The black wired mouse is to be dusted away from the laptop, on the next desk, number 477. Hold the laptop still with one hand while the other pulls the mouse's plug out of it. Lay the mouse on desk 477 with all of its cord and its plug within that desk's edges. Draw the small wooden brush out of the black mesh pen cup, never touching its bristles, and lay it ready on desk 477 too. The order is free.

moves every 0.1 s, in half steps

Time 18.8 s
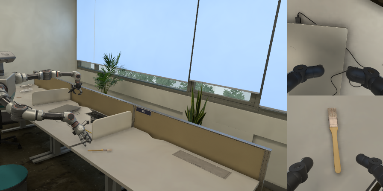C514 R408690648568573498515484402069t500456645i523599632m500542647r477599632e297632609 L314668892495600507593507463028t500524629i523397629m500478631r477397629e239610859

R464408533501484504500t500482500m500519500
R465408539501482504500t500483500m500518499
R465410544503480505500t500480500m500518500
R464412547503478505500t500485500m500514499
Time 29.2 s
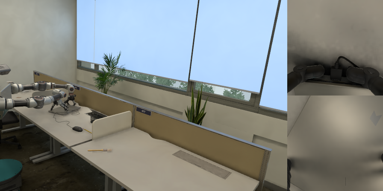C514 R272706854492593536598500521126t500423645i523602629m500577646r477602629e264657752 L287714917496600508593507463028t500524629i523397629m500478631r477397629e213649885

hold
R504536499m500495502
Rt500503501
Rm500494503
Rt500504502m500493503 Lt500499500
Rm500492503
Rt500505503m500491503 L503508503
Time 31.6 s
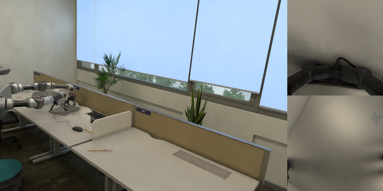C514 R272706854493593536598500521126t500422644i523602629m500577645r477602629e264657751 L288714917496600508592507463009t500515628i523399631m500488630r477399631e213649885

Li500506505m500528478r500506505
R503538497t500513505m500478506 L506506508t500483489i500506505m500528479r500506505
R502538492m500477506 L508506513i500506505r500506505
R501538490t500514505m500477507 L510506520i500507505r500507505
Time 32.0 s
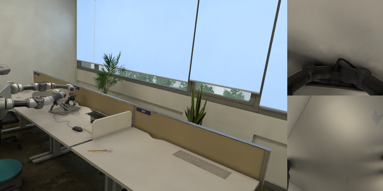C514 R271706854492593537598500521126t500424645i523602629m500577645r477602629e264657751 L288714918496600508592507462008t500514627i523407638m500488629r477406637e214650884

R501538490m500476507 L512506523500498500500
Rm500475508 L512504523505498497500
Rm500474508 L510502520513500493500
Rm500473508 L506502521514500494500t500483489i500502501
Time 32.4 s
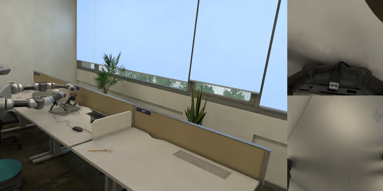C514 R271706853492593537598500520126t500425645i523602629m500577645r477602629e265658750 L290714922498599514593507463008t500514628i523411640m500489629r477409638e216649883

R506538495 L505504518513500493500
R507520498m500472507 L504506514508500496500i500503501m500528479r500504502
R508496500t500509503m500478506 Li500504502
R511474499494498498500t500509500m500488501 L501506511i500505502r500505503
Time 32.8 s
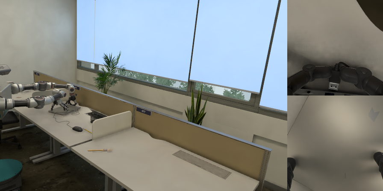C514 R272705853493593536598499521119t500430647i523602629m500566649r477602629e265656750 L291714923499598519593507463008t500515628i523415642m500489629r477409638e214648884

R514456496492496500500t500508498m500494498 Li500505503r500507504
R519456485490494497500t500506498m500498497 Li500505502r500507504
R525470474489494496500t500506498m500494498
R531482468487494496500t500507499m500491499 Li500503501r500507504
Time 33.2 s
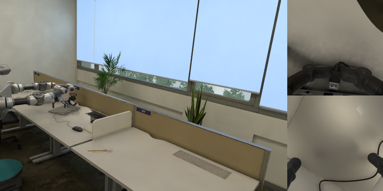C514 R277696849494596527597499525098t500440645i523602629m500555647r477602629e264649752 L291713923499598518593508464008t500515628i523421644m500489629r477410639e214648884

R533488468485492493500t500508499m500490499
R531494468485492493500t500508500m500489498
R531500468485492493500t500508500m500488493
R531508468483492493500t500508500m500487487
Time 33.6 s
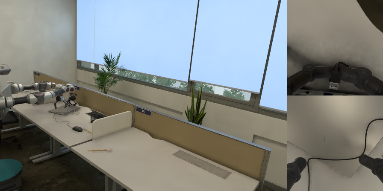C514 R284695841498599516595497531074t500448645i523602629m500540642r477602629e264646751 L291713923499598519593508464008t500515628i523421644m500489629r477410639e214648884

R531514468483492493500t500508499m500487487
R529518469486492491500t500508495m500496493
R531520470488494492500t500509492m500497496
R527520473487494494500t500509489m500497498
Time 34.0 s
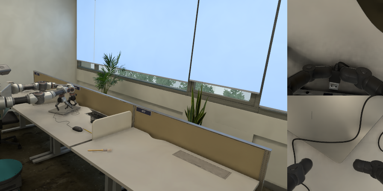C514 R290698834503600508593495536057t500457641i523602629m500532632r477602629e265645751 L291713923499598519593508464008t500515628i523421645m500489629r477410639e214648884

R522520476489494494500t500512488
R513512485493496496500t500513494i500499501m500491496r500499501
Rt500497502i500501500m500499500r500501500
Rt500497499
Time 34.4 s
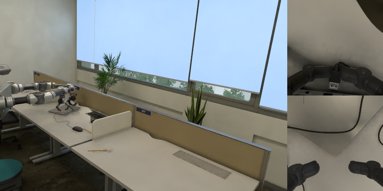C514 R294700831505600502592494539041t500467633i523603629m500526630r477603629e265646751 L291714923499598519593508464008t500515628i523421645m500489629r477410639e214648884

Rt500499497m500504502
Rt500503496
Rt500504499i500498502m500493497r500498502
R501502503t500498501i500499500m500501500r500499500
R501504503t500501500
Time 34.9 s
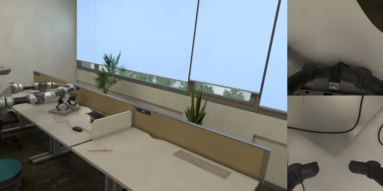C514 R294700831505600502592494539039t500469630i523602630m500525629r477602630e265646751 L291714923499598519593508464008t500515628i523421645m500489629r477410639e214648884

Ri500501499m500504501r500501499
Rt500501499i500502498r500502498
hold
Ri500504496r500504496
R502508501i500504496r500504496
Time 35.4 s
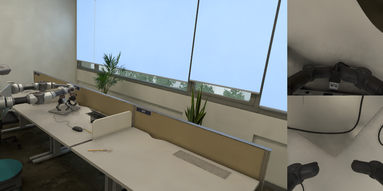C514 R294701831505600502592494539042t500469629i523599632m500529630r477599632e265646751 L291714923499598519593508464008t500515628i523421645m500489629r477410639e214648884

R502528501
R504542501
R504542501
R501536503500498500500
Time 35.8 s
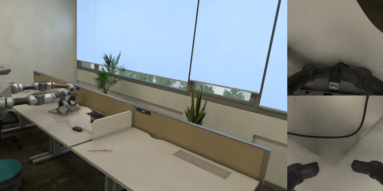C514 R295708831505600502592494539042t500469629i523599632m500529630r477599632e265650751 L291714923499598519593508464008t500515628i523421645m500489629r477410639e214648884

R499530502
R499526502
R499524502
R499520502
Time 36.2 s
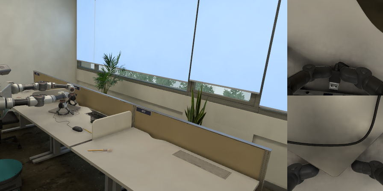C514 R294714831505600502591494540042t500469629i523599632m500529630r477599632e264653752 L291714923499598519593508464008t500515628i523421645m500489629r477410639e214648884

hold
R502508501
Rt500499502
hold
Rt500504502i500503497m500496500r500503497
Rm500495500
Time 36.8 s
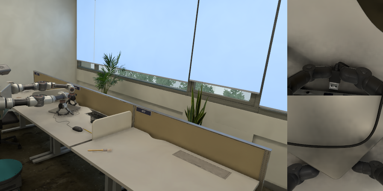C514 R294714831505600502591495540041t500470628i523599632m500529630r477599632e264653752 L291713923499598519593508463008t500515628i523421645m500489629r477411639e214648884

Rt500504501m500495500
Rt500503501m500495500
Rm500500501
Rt500502501m500501500
Rt500503501
hold
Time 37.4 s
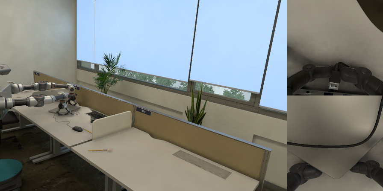C514 R294714831505600502591495540032t500475628i523599633m500525631r477599633e264653752 L291713923499598519593508463008t500515628i523422645m500489629r477411639e214648884

Rt500499501m500499499
Rt500500501i500503498m500495498r500503498
Rt500501500i500499501m500494498r500499501
R504504501i500496503r500496503
R504502501501500498500i500494505r500494505
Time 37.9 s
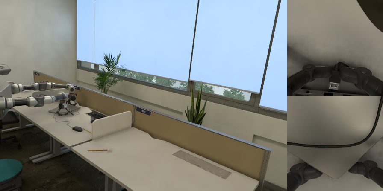C514 R294714831505600502591495540029t500475627i523597634m500522630r477597634e264653752 L291713924499598519593508464008t500515628i523422645m500489629r477411639e214648884

R501500503501500496500t500502500i500495504r500495504
R501498503502500494500t500503500i500495504m500497499r500495504
R502496501502500492500i500497502r500497502
R500496500503500490500t500502500m500498500
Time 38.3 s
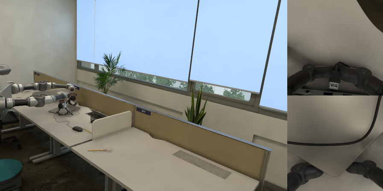C514 R295714831510599504591489540027t500476628i523591639m500521629r477591639e266653749 L291713924499598519593508464008t500515628i523422645m500489629r477411639e214648884

R499496502506500489500i500502499r500502499
R499494502506500489500t500502500i500505497r500505497
R497494501506500489500i500505496r500505496
R497492501506500489500t500503499m500497499
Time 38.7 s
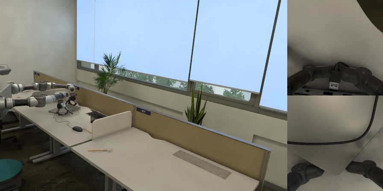C514 R294713831519598508590480539027t500476629i523592638m500521630r477592638e270652745 L291714924499598519593508464008t500515628i523422645m500489629r477411639e214648884

R498490499504500489500
R498490499504500489500t500504498i500502498m500496499r500502498
R497488501502500492500i500502498m500495499r500502498
R497486501501500496500t500505497i500502499r500502499
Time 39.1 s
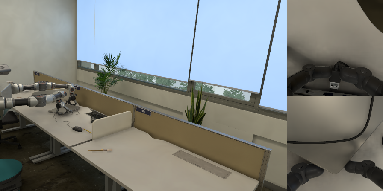C514 R294711831526596511588472539026t500476630i523589640m500520631r477589640e272650742 L291714924499598519593508464008t500515628i523422645m500489629r477411639e214648884

R499486502t500506497
R500488500i500502498r500502498
hold
R497492501i500499501r500499501
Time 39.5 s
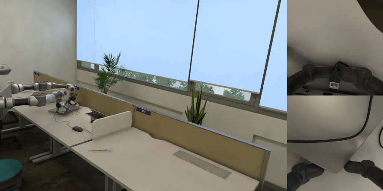C514 R294709831526596511588472538025t500476630i523591638m500519631r477591638e272649742 L291714924499598519593508464008t500515628i523422645m500489629r477411639e214648884

Ri500495503r500495503
Rt500506496i500496503r500496503
Ri500499501r500499501
Ri500499500r500499500 L504502501503502497500
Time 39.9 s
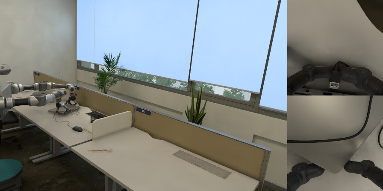C514 R294709831526596511588472538025t500477630i523589640m500519631r477589640e272648742 L291714924499598519593508464008t500515628i523422645m500489629r477411639e214648884

Ri500502498r500502498 L510492503510506495500
R500496500 L520484504518512491500
Ri500498501r500498501 L534482505527516488500r500507504
Ri500495503m500496499r500495503 L547484502531516487500r500506503
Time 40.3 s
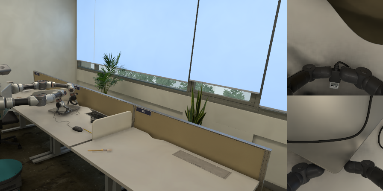C514 R294709831526596511588472539025t500477630i523588640m500519631r477588640e272648742 L297710925507594535590509457008t500515628i523422645m500489629r477418643e213645885

L554486500531518487500
L554490494529518488500
L555492486525516487500
L556492476521514488500
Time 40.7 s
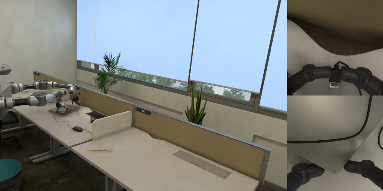C514 R294709831526596511588472538025t500477630i523584642m500519632r477584642e272648742 L308708924519585550585511449008t500515628i523422645m500489629r477421645e216643882

L553494466516512490500
L552496462511510491500
L552496462509510492500
L550490461509510492500
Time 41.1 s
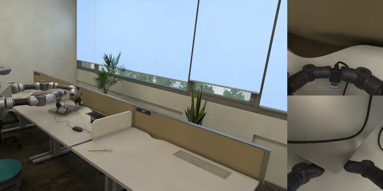C514 R294709831526596511588472538025t500477630i523584642m500519632r477584642e272648742 L321707917529578556581511442008t500515628i523422645m500489629r477421645e223644875

L546478462507510492500
L539462464504510493500
L529440469502510494500
L519426474501508496500
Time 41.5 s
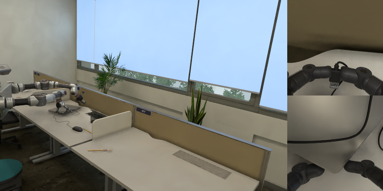C514 R294709831526596511588472538025t500477630i523584642m500519632r477584642e272648742 L330697908538574556577509436008t500515628i523422645m500489629r477421645e226641871

L511422478499506497500
L506418481499504497500
L502418482499504497500
L500418481498504499500
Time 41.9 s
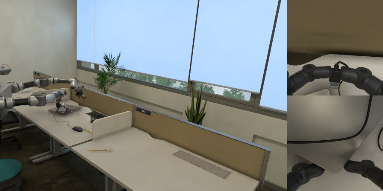C514 R294709831526596511588472538025t500477630i523584642m500519632r477584642e272648742 L332679904541574554574507433008t500515628i523422645m500489629r477421645e225632871

L497418482498502499500
L495420482499502497500
L495420484499502497500
L494428486498502499500
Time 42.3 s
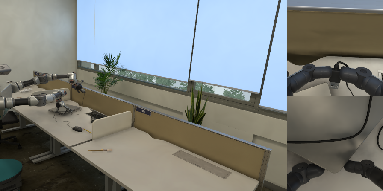C514 R294709831526596511588472538025t500477630i523584642m500519632r477584642e272648742 L331661900543574552573506432008t500515628i523422645m500489629r477421645e223624871

L495446488
L496464492
hold
hold
